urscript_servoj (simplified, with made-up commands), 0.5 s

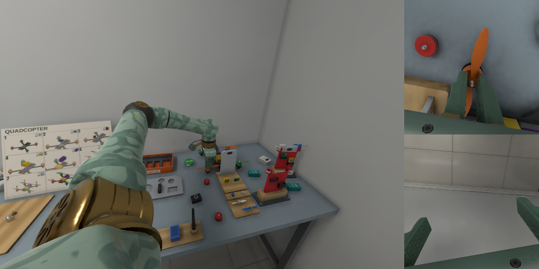R joints 149 81 -133 125 -117 107 -173, 398 -380 137, 0 0 -100, 0 100 0, 110. L joints -35 106 26 88 126 -80 10, 460 540 51, 0 0 -100, 31 95 0, 13. Torso joints 236. Base. Head 60 26. Camera 157 79 500, 45 78 -44, 86 -50 0
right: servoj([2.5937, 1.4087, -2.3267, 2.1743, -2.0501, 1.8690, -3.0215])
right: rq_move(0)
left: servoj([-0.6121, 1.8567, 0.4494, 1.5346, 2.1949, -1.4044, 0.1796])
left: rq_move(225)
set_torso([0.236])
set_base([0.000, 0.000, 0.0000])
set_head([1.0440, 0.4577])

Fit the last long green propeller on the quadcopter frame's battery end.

right: servoj([2.5934, 1.4098, -2.3272, 2.1750, -2.0510, 1.8689, -3.0216])
left: servoj([-0.5719, 1.8387, 0.4577, 1.5472, 2.2011, -1.4631, 0.2022])
left: rq_move(198)
set_base([0.000, 0.000, 0.0002])
set_head([1.0430, 0.4584])
